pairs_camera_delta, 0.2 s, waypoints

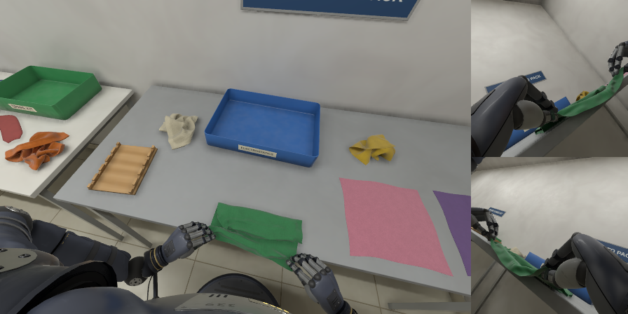R 161 306 543, -54 -30 78, -26 -83 -50, 0, tips 13 41 125, 20 51 126, 3 50 126, -13 47 122, -27 49 109. L -79 249 590, 80 -7 59, -38 71 60, 0, tips 15 -42 126, 20 -53 126, 4 -49 127, -13 -47 122, -28 -49 110. Base. Head 10 52. Camera 642, 0 -61 -79

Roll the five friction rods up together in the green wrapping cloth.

R: position x=+2 y=-10 z=-7 rotation rx=-2.0 ry=+1.6 rz=-1.2 thumb thumb_x=+3 thumb_y=+21 thumb_z=-8 index index_x=+0 index_y=-13 index_z=-5 middle middle_x=+1 middle_y=-6 middle_z=-3 ring ring_x=+0 ring_y=+0 ring_z=+0 little little_x=+0 little_y=+0 little_z=+0 | L: position x=+1 y=-7 z=-5 rotation rx=-1.5 ry=-2.4 rz=+1.8 thumb thumb_x=+2 thumb_y=-22 thumb_z=-8 index index_x=-1 index_y=+15 index_z=-6 middle middle_x=+0 middle_y=+8 middle_z=-4 ring ring_x=+0 ring_y=+0 ring_z=+0 little little_x=+0 little_y=+0 little_z=+0 | base forward=+0 left=+0 turn_left=+0.0 | head pan=+0.1 tilt=+0.0
